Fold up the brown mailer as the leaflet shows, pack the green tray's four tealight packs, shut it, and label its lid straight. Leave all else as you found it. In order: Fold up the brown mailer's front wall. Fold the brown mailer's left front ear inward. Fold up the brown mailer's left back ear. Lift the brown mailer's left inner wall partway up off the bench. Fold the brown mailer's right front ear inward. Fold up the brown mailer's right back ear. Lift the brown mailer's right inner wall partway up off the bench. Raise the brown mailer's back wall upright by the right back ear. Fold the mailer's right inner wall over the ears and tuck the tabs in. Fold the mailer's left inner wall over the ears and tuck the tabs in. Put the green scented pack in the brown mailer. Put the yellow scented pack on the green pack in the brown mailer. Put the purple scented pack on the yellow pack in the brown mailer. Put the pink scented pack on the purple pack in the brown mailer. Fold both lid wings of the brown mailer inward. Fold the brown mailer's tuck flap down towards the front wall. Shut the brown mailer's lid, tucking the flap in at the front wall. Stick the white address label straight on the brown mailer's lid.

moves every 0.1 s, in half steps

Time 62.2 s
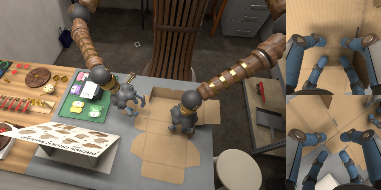C560 R483695337547588490503487401050t500465679i535500679m500535679r466500679e412627441 L544715320500600500583500556050t500535679i535500679m500465679r465500678e625595364

R477512476514524480500 Li499500500
R476514473514524480500
R488520464513522482500e523512479
R504532447508518486500e538508457 Lm501500501
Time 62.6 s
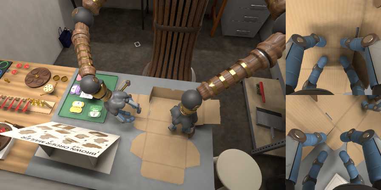C560 R479699329558581490485498401050t500465679i535500679m500535679r466500679e416631439 L544715320500600500583500556050t500535679i535500679m500465678r465500678e625595364

R513530452504512493500e538506457 Lr500499501
R511516476501506498500
hold
Lt500499501
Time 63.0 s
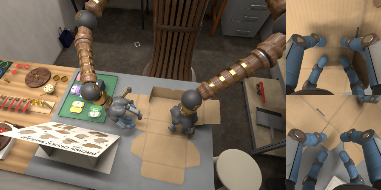C560 R481703324559580488481500402050t500465679i535500679m500535679r466500679e421632434 L544715320500600500583500557050t500535679i535500679m500466679r466500679e625595364

Li498500501
R503508499
R507526499 Lr499499501
R510538499
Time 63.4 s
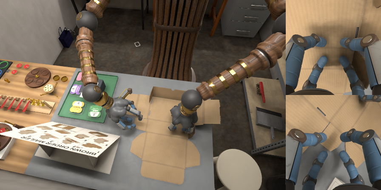C560 R481706324559580488481500402050t500465679i535500679m500535679r466500679e422633434 L544715320500600500583500556050t500535679i535500679m500465679r466500679e625595364

R511540497
R513530498
R517514498
R520502497
